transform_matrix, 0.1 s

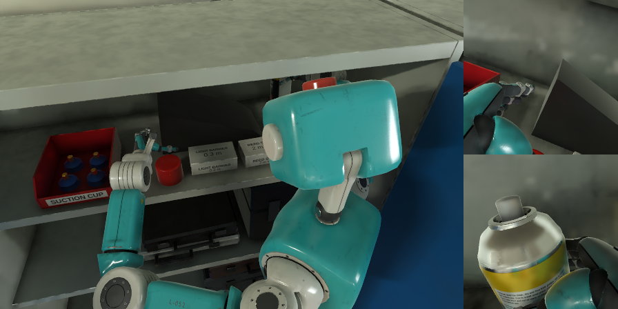R 321 -505 1646, 81 38 -44, 44 -90 3, 61, tips 10 -2 82, 13 70 81, 2 68 83, -9 68 81, -19 63 71. L 419 -71 1652, -10 -94 -34, -99 13 -5, 63, tips 10 20 74, 14 -80 77, 3 -82 75, -8 -82 73, -19 -78 60. Camera -21 309 2080, 42 -64 -65, -84 -54 -1
right matrix: 0.382 0.442 0.812 0.321 0.222 -0.896 0.383 -0.505 0.897 0.034 -0.441 1.646; gripper: 0.061; thumb: 0.010 -0.002 0.082; index: 0.013 0.070 0.081; middle: 0.002 0.068 0.083; ring: -0.009 0.068 0.081; little: -0.019 0.063 0.071
left matrix: -0.091 -0.991 -0.102 0.419 -0.328 0.126 -0.936 -0.071 0.940 -0.051 -0.336 1.652; gripper: 0.063; thumb: 0.010 0.020 0.074; index: 0.014 -0.080 0.077; middle: 0.003 -0.082 0.075; ring: -0.008 -0.082 0.073; little: -0.019 -0.078 0.060

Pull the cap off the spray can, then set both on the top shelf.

right matrix: 0.382 0.442 0.812 0.321 0.223 -0.896 0.383 -0.505 0.897 0.034 -0.441 1.647; gripper: 0.046; thumb: 0.011 0.039 0.076; index: 0.014 0.056 0.084; middle: 0.003 0.048 0.082; ring: -0.008 0.058 0.082; little: -0.018 0.059 0.072
left matrix: -0.091 -0.991 -0.102 0.419 -0.327 0.126 -0.936 -0.072 0.941 -0.052 -0.336 1.654; thumb: 0.010 0.021 0.073; index: 0.014 -0.082 0.074; little: -0.019 -0.079 0.059
